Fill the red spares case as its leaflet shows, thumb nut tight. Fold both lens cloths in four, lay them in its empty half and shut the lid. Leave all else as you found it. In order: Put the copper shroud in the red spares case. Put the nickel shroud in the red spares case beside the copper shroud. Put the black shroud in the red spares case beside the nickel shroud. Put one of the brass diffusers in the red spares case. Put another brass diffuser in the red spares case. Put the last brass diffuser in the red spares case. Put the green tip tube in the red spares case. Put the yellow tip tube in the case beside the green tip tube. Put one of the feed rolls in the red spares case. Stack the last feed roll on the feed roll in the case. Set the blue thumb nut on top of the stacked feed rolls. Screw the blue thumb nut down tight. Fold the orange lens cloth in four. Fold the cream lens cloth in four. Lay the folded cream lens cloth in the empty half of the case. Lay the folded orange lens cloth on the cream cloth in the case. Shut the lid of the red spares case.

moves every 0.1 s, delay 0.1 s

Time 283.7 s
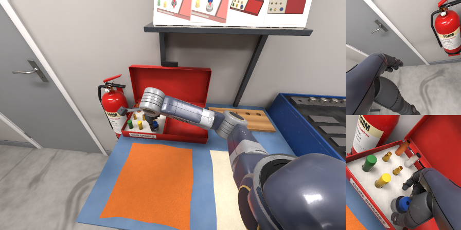C542 R473612352502600499468501595035t515512624i515581625m506544574r490540566l479539560e553589326 L379546297500600500541500409096t515512623i521394624m504394625r487393622l472396602e373558231 E476542

R502499500500469501500
R502500500500469500500
R501500500500473500500
R501499500500484501500
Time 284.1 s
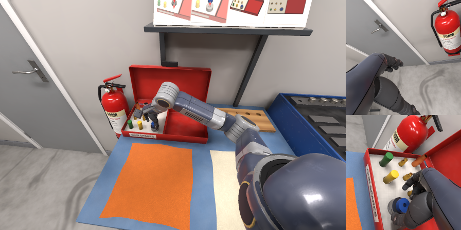C542 R473612352503600500429502570035t515512624i515581625m506544574r490540566l479539560e562591323 L379546297500600500541500409096t515512623i521394624m504394625r487393622l472396602e373558231 E476542

hold
R502499500500499500500
hold
R502500499
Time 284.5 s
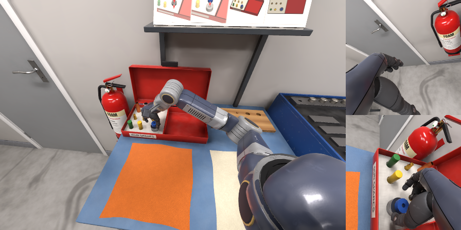C542 R473612352502600501419501559035t515512624i515581625m506544574r490540566l479539560e564592322 L379546297500600500541500409096t515512623i521394624m504394625r487393622l472396602e373558231 E476542

hold
hold
Rt500501500i500499500
Rt500505500i500495500
hold
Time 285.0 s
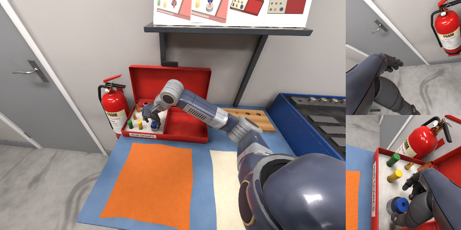C542 R473612352502600501419501559034t515513624i515581625m506544574r490540566l479539560e564592322 L379546297500600500541500409096t515512623i521394624m504394625r487393622l472396602e373558231 E476542

Rt500505500i500495500
Rt500504500i500495500
Ri500495500
Rt500503500i500495500
